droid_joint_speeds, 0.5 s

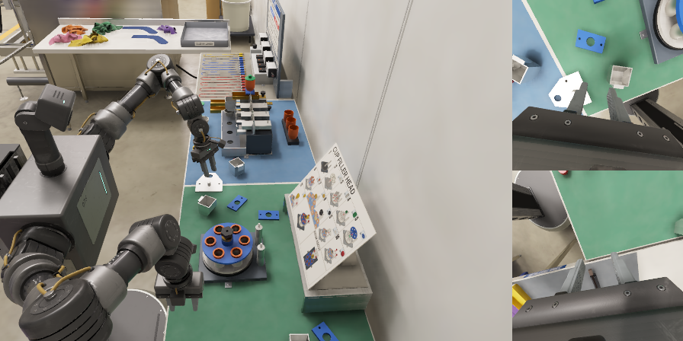R joints 134 44 -121 130 -72 25 -96, 411 -300 1018, 0 0 -100, 100 -5 0, 48. L joints 126 52 -124 127 -64 8 -53, 460 314 961, 17 -13 -98, -59 -81 0, 37. Torso joints 672. Base. Camera 538 -779 1869, 8 77 -64, 100 -8 3

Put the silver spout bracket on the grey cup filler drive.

[0.00, 0.00, 0.00, -0.01, 0.00, 0.00, -0.01, 0.56, -0.26, 0.34, -0.11, 0.06, -0.05, -0.57, 0.70, 0.67, 0.000, 0.000, 0.000, 0.000]
